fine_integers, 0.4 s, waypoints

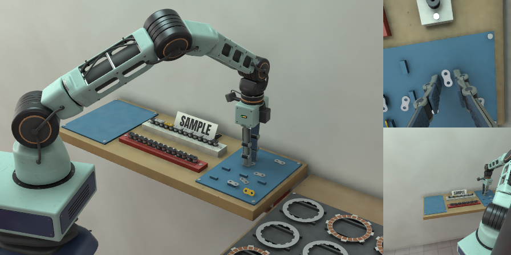R 434 -437 907, 0 0 -100, 96 -28 0, 26. Base. Camera -1154 -693 1846, 85 23 -47, 26 -97 0
43382,-43691,90741,25076,18854,-28,2587,0,0,0

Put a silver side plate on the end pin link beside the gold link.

43426,-43647,90299,25083,18859,-43,1162,0,13,1
